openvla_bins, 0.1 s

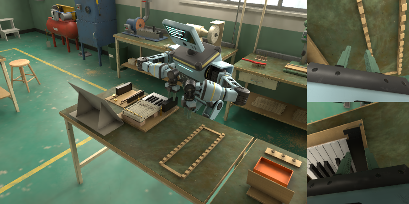R 143 -29 1873, -1 86 50, 76 34 -56, 36. L 222 86 1567, -1 86 50, 35 48 -81, 37. Base. Camera 1032, 1 -86 -50

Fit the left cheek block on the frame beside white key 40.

128 129 128 128 128 128 60 128 128 128 128 128 128 85 128 128 128
